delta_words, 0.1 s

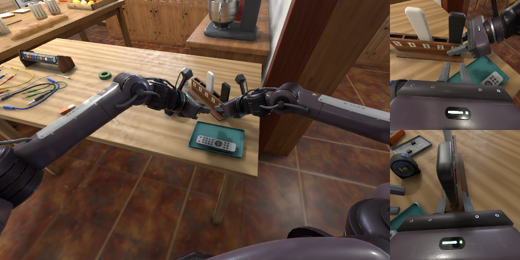R 108 462 547, -44 62 65, 83 0 56, 30. L 34 412 480, 66 60 45, 56 0 -83, 24. Camera 1318, 0 74 67, 100 0 0

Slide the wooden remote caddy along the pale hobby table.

R right 0 tipaway 0 close 30 L up 1 near 1
